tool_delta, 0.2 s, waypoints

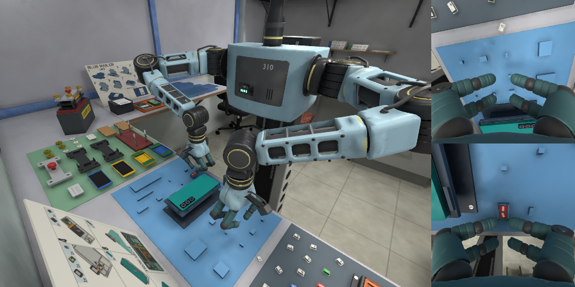R -65 484 607, 0 100 0, -76 0 65, 13, tips 18 -15 109, 19 14 109, -19 14 109, -19 -14 109. L 56 439 340, 1 100 1, -79 1 -61, 19, tips 19 18 110, 19 -18 109, -19 -18 109, -19 18 109. Base. Camera 506, 0 52 86, 100 0 0

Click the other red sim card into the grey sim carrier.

R500500502500500500498t500502500i500498500m500498500r500502500 L500500500500500500501t500500500i500500500m500500500r500500500 B500500500
